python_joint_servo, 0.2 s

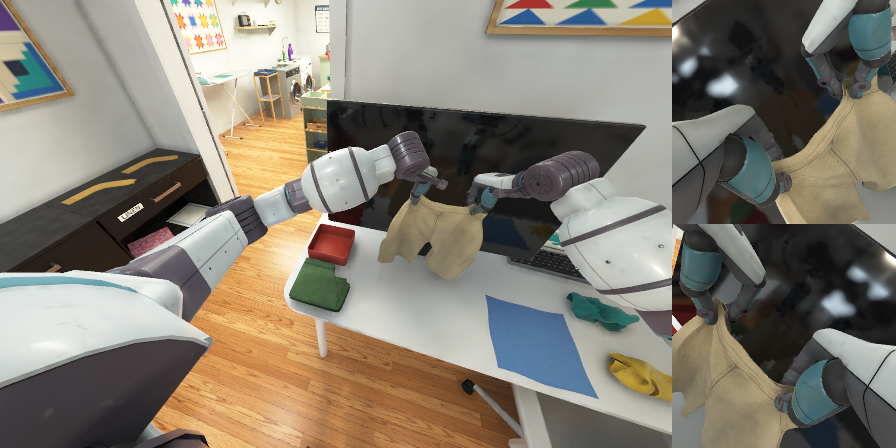R joints 61 37 -47 99 48 -69 17, 774 -122 639, 14 2 -99, 87 48 14, 0, tips 24 56 150, 26 74 156, 6 62 151. L joints 65 32 -56 103 34 -78 40, 756 50 634, 14 2 -99, -96 26 -13, 0, tips 20 -52 151, 25 -71 155, 6 -67 153. Torso joints 569. Base. Head 25 43. Camera 101 36 1080, 66 31 -68, 43 -90 0
right.servo_j([1.071, 0.650, -0.827, 1.729, 0.846, -1.209, 0.291])
right.gripper.move(0.000)
right.move_thumb(0.024, 0.056, 0.150)
right.move_index(0.026, 0.074, 0.156)
right.move_middle(0.006, 0.062, 0.151)
left.servo_j([1.132, 0.551, -0.970, 1.792, 0.598, -1.368, 0.700])
left.gripper.move(0.000)
left.move_thumb(0.020, -0.052, 0.151)
left.move_index(0.025, -0.071, 0.155)
left.move_middle(0.006, -0.067, 0.153)
torso.move(0.569)
base.move(0.000, 0.000, 0.000)
head.move(0.442, 0.747)

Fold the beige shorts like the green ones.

right.servo_j([1.071, 0.649, -0.828, 1.727, 0.845, -1.207, 0.290])
right.move_thumb(0.026, 0.082, 0.138)
right.move_index(0.029, 0.044, 0.144)
right.move_middle(0.006, 0.057, 0.149)
left.servo_j([1.132, 0.549, -0.970, 1.789, 0.597, -1.367, 0.699])
left.move_thumb(0.026, -0.079, 0.138)
left.move_index(0.029, -0.046, 0.144)
left.move_middle(0.007, -0.060, 0.149)
